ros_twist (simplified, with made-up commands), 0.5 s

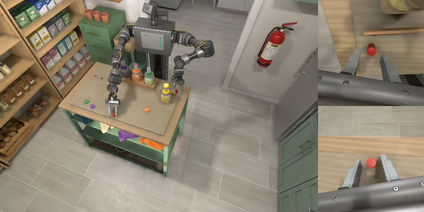R 844 -154 50, 56 7 -82, 13 -99 0, 42. L 472 308 71, 0 0 -100, -40 -92 0, 42. Base. Camera 1609 432 1341, -58 -15 -80, -24 97 -1

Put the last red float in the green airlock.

right_twist: {linear: {x: 0.000, y: 0.000, z: 0.005}, angular: {x: 0.00, y: 0.00, z: 0.00}}
right_gripper: {position: 0.017}
left_twist: {linear: {x: 0.000, y: 0.000, z: 0.000}, angular: {x: 0.00, y: 0.00, z: 0.00}}
left_gripper: {position: 0.042}
cmd_vel: {linear: {x: 0.000, y: 0.000}, angular: {z: 0.000}}
